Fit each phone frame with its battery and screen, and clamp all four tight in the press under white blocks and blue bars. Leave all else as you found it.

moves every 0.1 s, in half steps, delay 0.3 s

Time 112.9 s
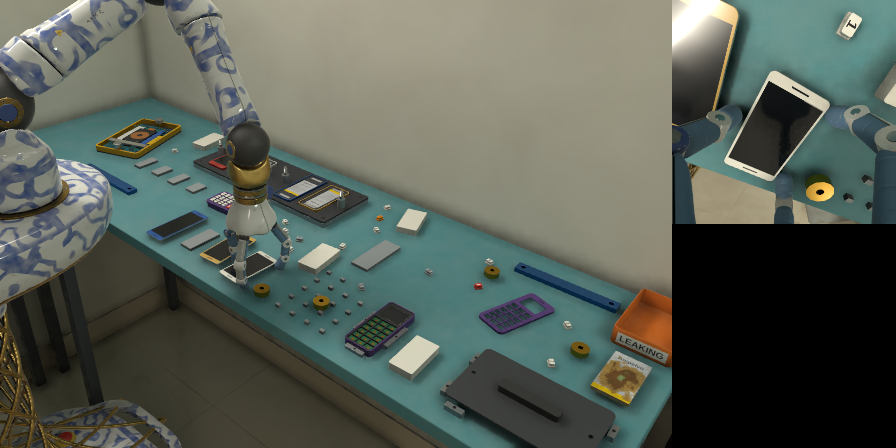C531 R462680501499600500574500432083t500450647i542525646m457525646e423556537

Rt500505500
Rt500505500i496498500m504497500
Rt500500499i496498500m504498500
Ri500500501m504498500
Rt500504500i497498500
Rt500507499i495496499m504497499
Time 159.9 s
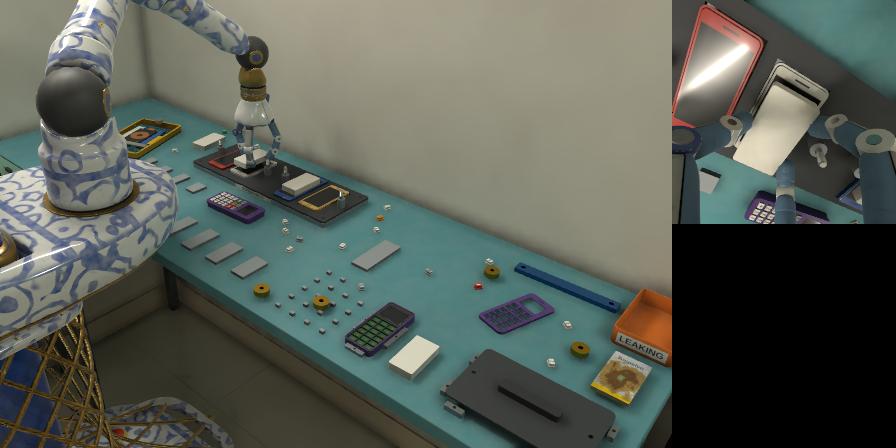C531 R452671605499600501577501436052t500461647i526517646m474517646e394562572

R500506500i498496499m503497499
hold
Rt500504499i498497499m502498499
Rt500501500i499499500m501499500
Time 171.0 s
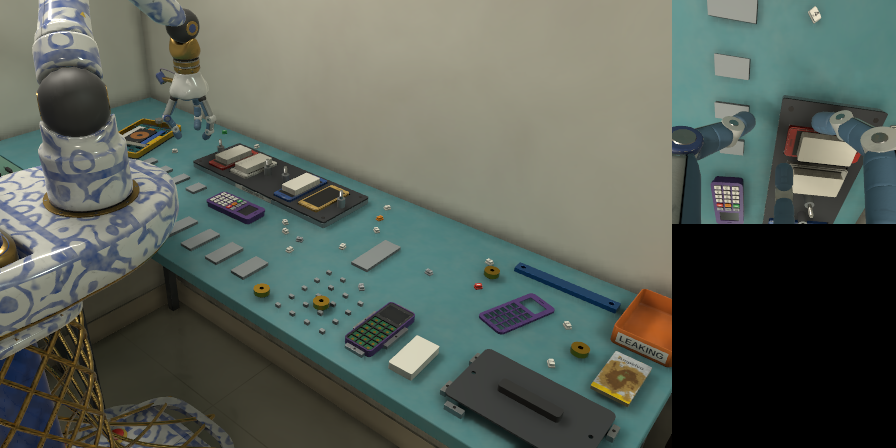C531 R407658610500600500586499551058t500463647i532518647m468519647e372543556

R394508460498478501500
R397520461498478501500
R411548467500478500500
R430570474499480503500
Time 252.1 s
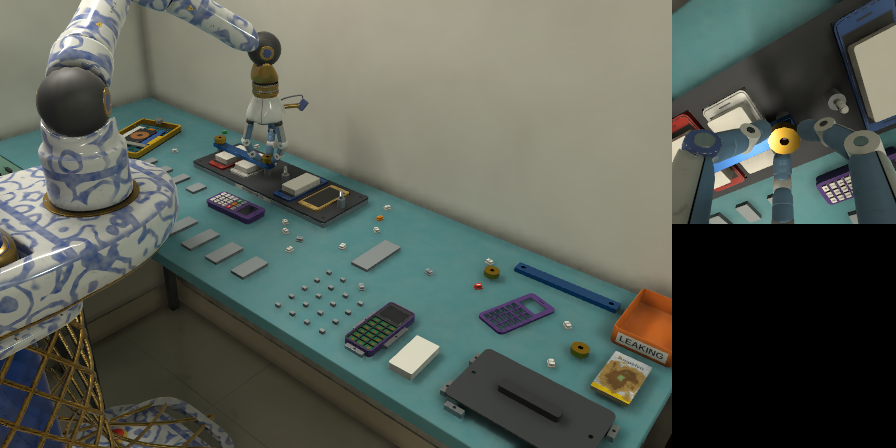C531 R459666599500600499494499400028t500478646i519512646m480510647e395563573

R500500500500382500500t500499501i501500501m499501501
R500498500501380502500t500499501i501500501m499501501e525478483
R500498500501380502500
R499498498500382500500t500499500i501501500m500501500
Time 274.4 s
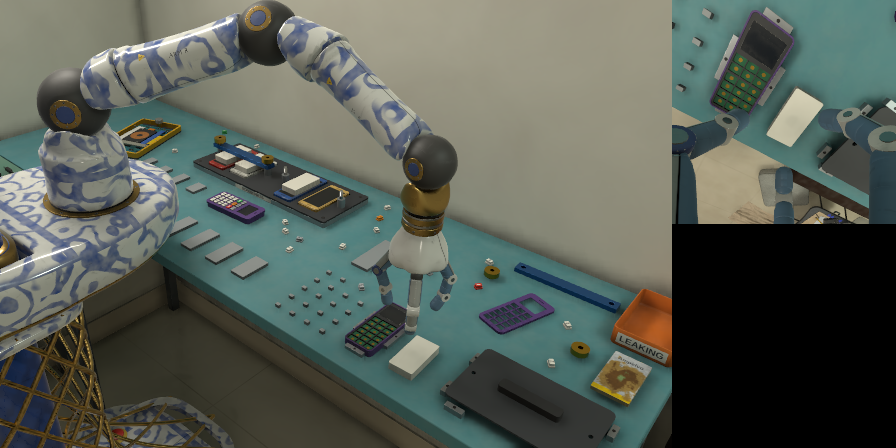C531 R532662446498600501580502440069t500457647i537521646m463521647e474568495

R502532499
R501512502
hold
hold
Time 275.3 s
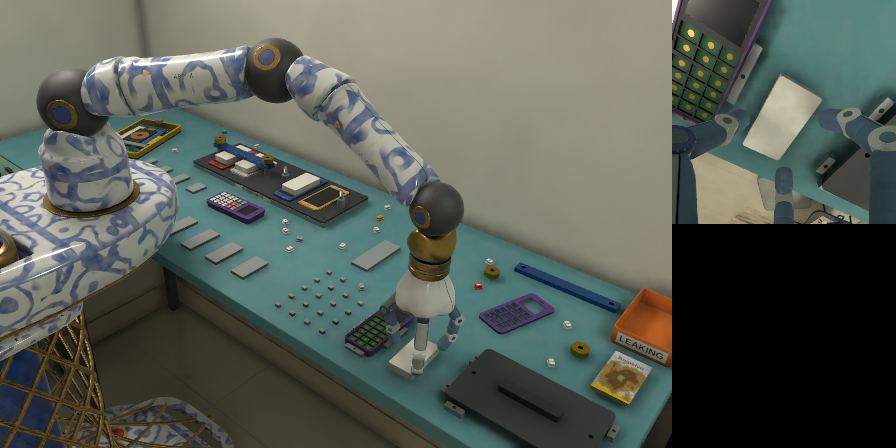C531 R535675441499600500579501438069t500457647i537521646m463521647e477580488

hold
R500500500
hold
R500502500
R503510501501500497500
R504516503e504512503
R504518503
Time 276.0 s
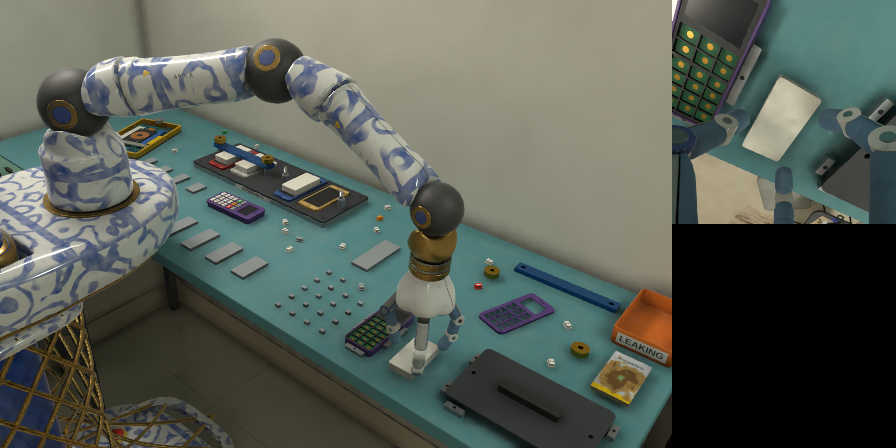C531 R535675442499600500579501438069t500457647i537521646m463521647e477580488

R504514503
R503510501
R503506501
hold
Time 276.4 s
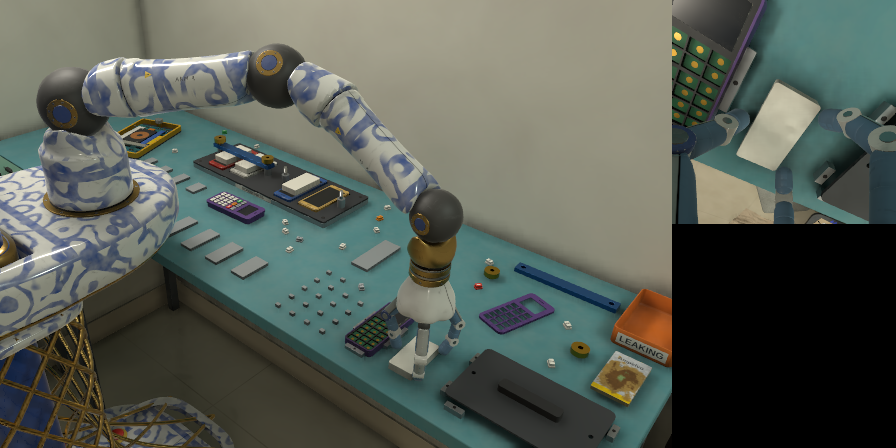C531 R536678442500600501579500438069t500457647i537521646m463521647e477582488

hold
Rt500501500i499500500m501499500
Rt500505500i496498500m504498500
hold
Rt500505500i496497500m505498500
Rt500505500i496497500m505497500
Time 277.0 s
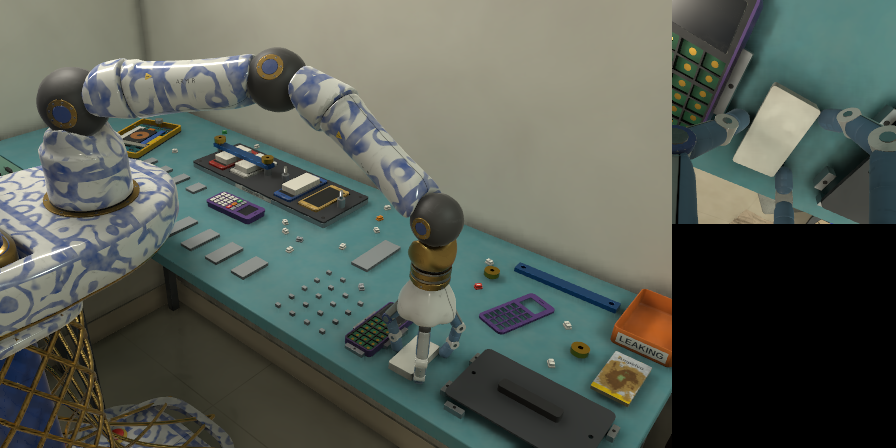C531 R536679442500600501579500438068t500458647i537521646m464521647e478584487

Rt500499500i496497500m500499500
Rt500499500i496497500
Rt500503499i498499499m503498499
Rt500509498i496497498m508495498
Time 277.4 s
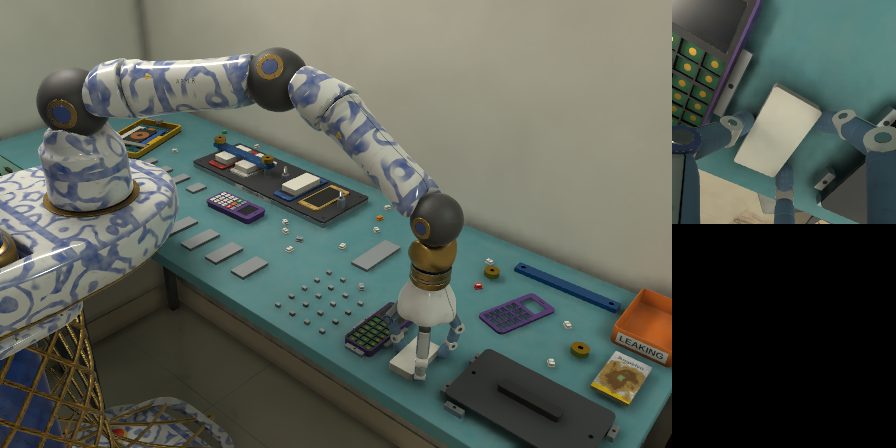C531 R536679442500600501579500438060t500461647i532519647m468519647e478584487

Rt500510498i493495497m510494497
Ri492494498
Rm505494498
Ri496495499
Rm503494499
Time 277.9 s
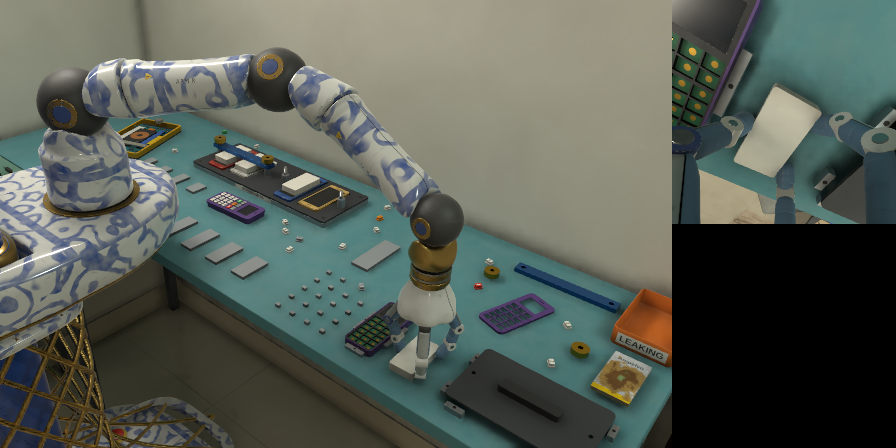C531 R536679442500600501579500438053t500462647i528518645m472518646e478584487

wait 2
Rt500507498i499494499m502495499
hold
R498494501i499495499m501495499
R498488501t500507499i497497499m504496499
R500474500m503497499
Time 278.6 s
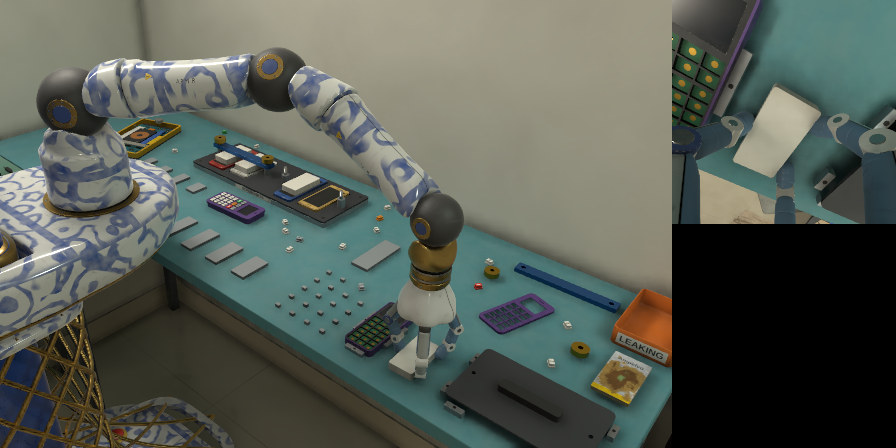C531 R536679442500600501579500438053t500462647i528518646m472518646e478584487

R499462498
R498446501i498497499
R496430506
R488430535
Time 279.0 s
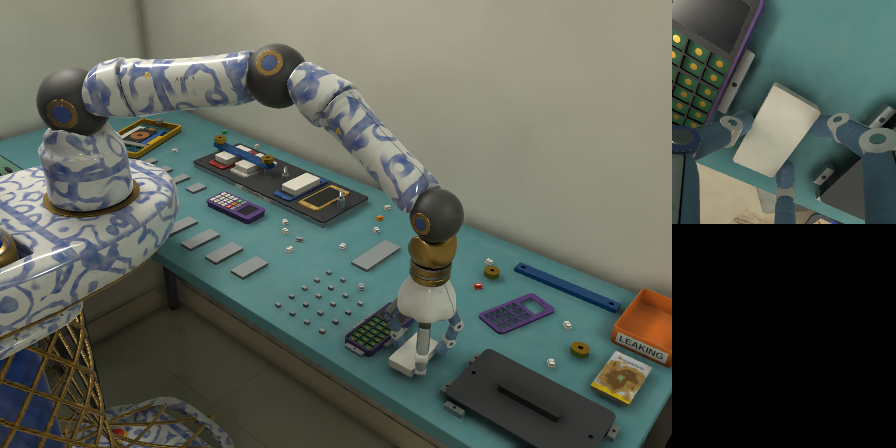C531 R536676442500600501579500438053t500462647i528518646m473518646e477580488

R477440571
R469460597e475440587
R465480608
R465494612
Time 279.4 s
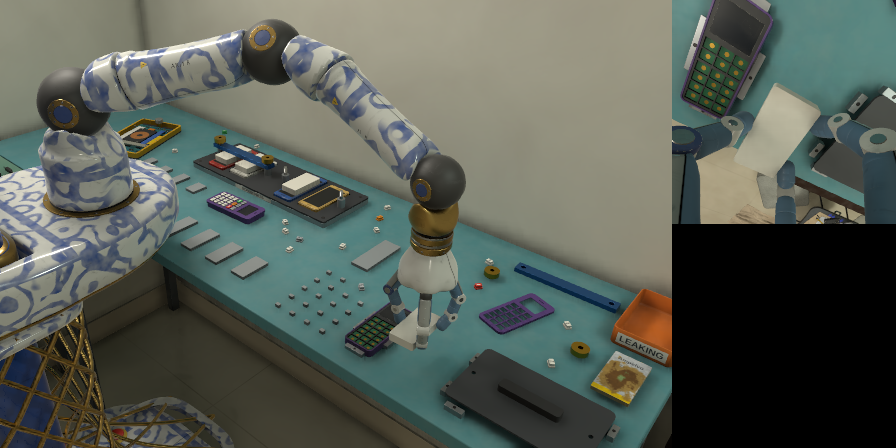C531 R535664445501600501579500438053t500462647i528518646m473518646e475572492

R464498615
R464500615501502502500
R465500612
R464500610e458478569
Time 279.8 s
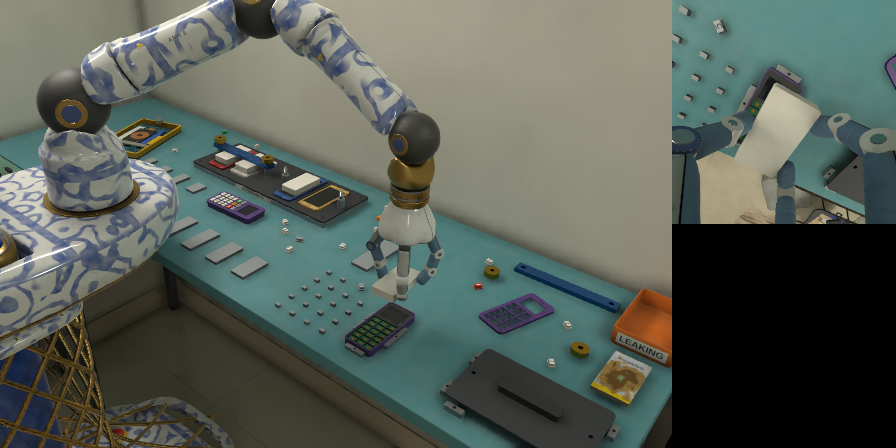C531 R528658467501600500579500438053t500462647i528518646m473518646e469560510

R464498610e455482568
R465498612e455484564
R465500612501502502500e453486558
R464500610e453490554
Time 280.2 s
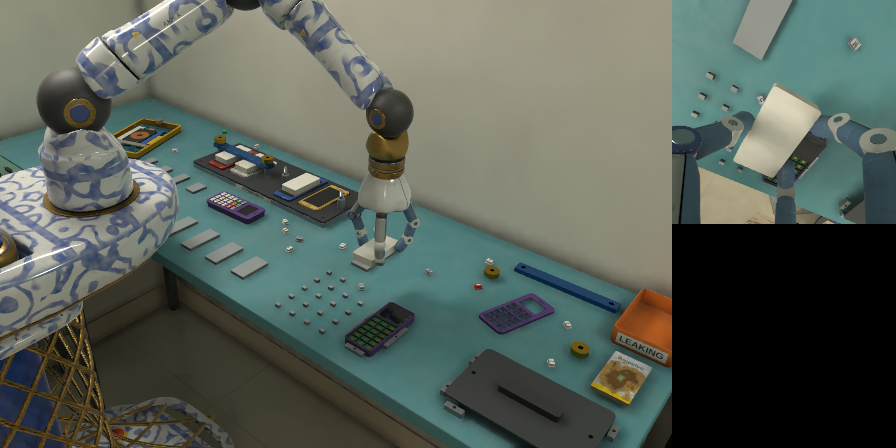C531 R520658490501600501578500437053t500462647i528518646m473518646e460553525

R465498612e452492552
R465498612e451494550
R464500610e452498548
R464500610503500501500e452500543
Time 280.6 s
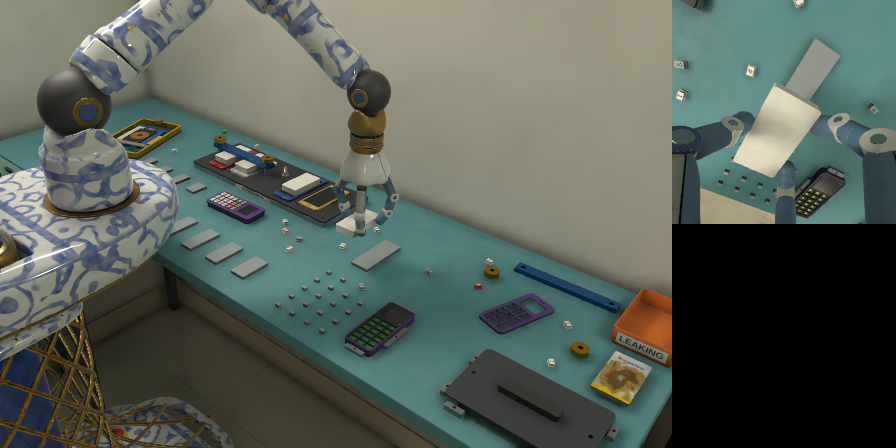C531 R512658517500600501577500437053t500462647i528518646m473518646e447550541

R465500612503502501500
R465502612
R464506610
R468524600
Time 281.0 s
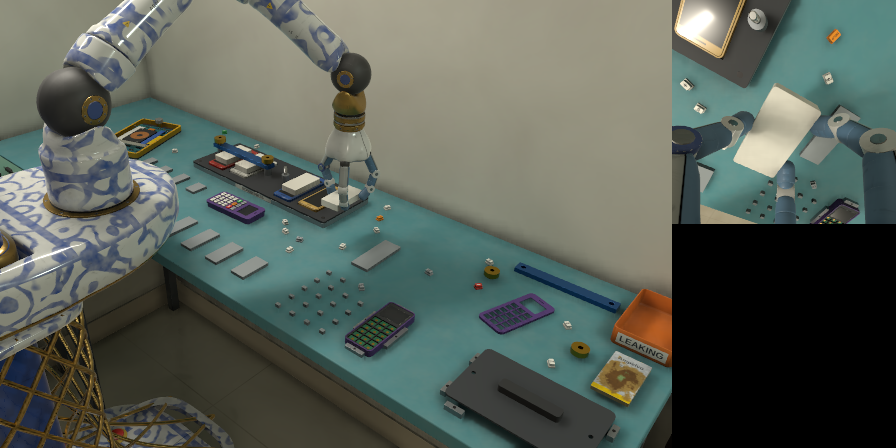C531 R504658541500600501577501437053t500462647i528518646m473518646e437550551

R475544583
R484552554
R493546521
R499530503
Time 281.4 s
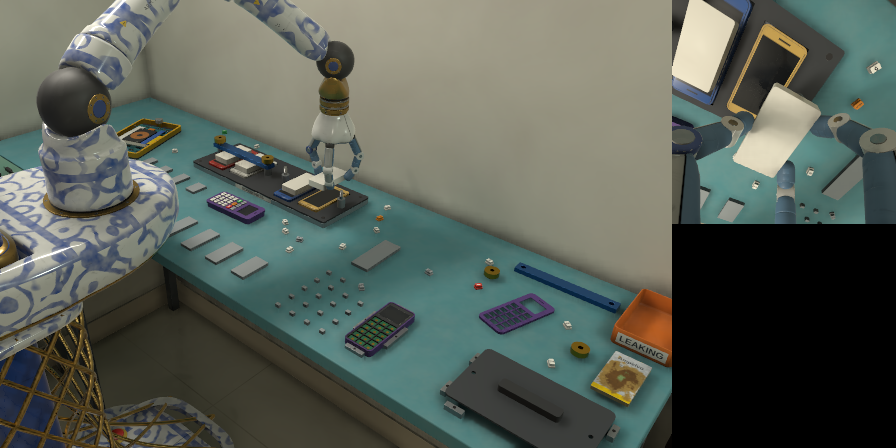C531 R498660561500600501577501436053t500462647i528518646m473518646e431553557

hold
hold
hold
R502504499501502502500
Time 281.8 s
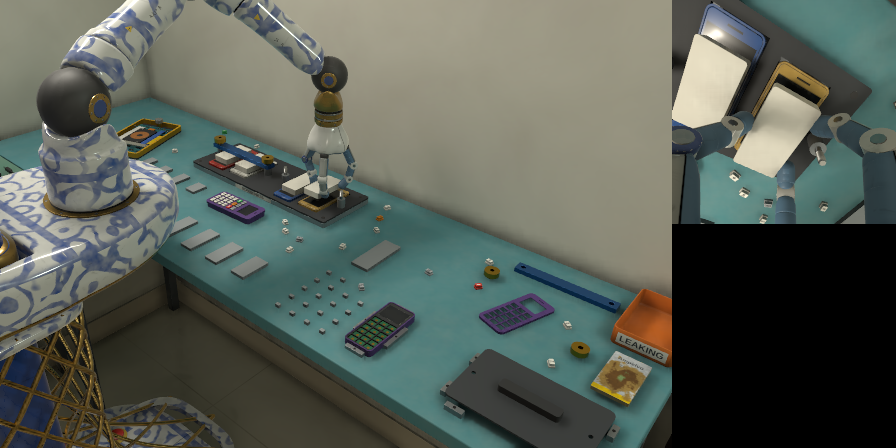C531 R496670568500600501577501436053t500462647i528518646m473518646e431559561

R504512498
R504514498
R502512499
R500508500e498508505
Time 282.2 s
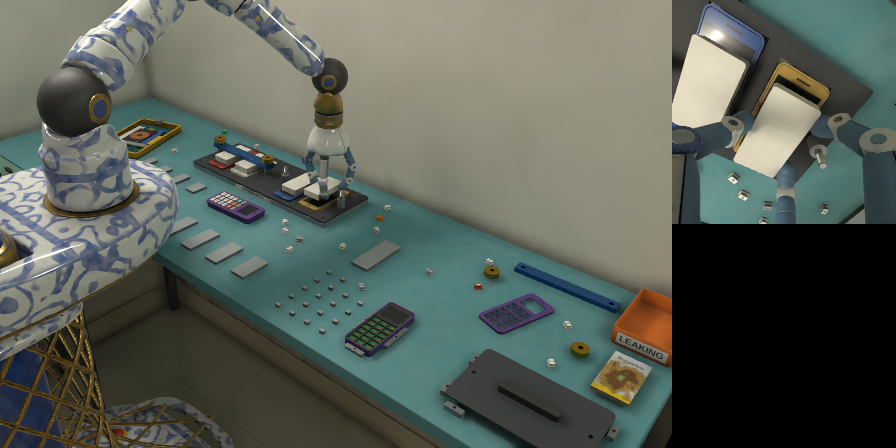C531 R496671568499600502576502436053t500462647i528518646m473518646e432559561

R500504500
R500502500
Rt500505499i498498500
Rt500502500i499499500m501499500
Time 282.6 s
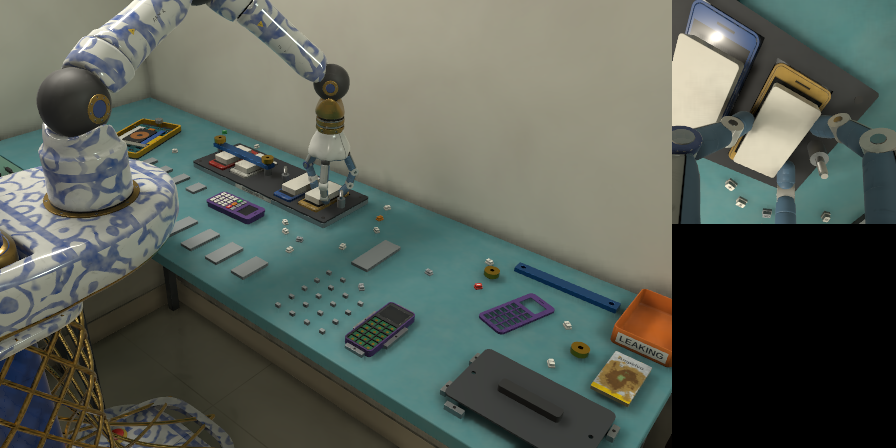C531 R496673568499600502576502435053t500462647i528518646m473518646e433561561

Rt500499500i501500500m499500500
Rt500499500i501500500m499501500
Rt500498500i502501500m498501500
Rt500498500i503501500m497501500
